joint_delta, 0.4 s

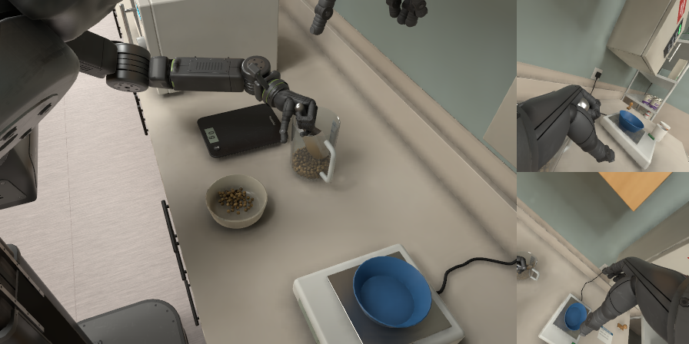R joints 152 39 -127 94 -71 69 -135, 533 -199 535, 0 0 -100, 100 0 0, 81, tips 13 -10 103, 18 89 104, 3 90 105, -11 90 102, -24 88 86. L joints 40 20 -40 66 116 -48 -11, 587 -2 189, -30 -90 -31, -91 37 -18, 23, tips -1 3 102, 17 -34 54, 4 -32 54, -7 -33 53, -18 -35 83. Torso joints 898. Camera 287 -555 737, 23 64 -73, 94 -34 -1

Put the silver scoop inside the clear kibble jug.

R500499500499500500500500 L500499501498501498499501t500500500i500499497m500499499r500499496l500500500
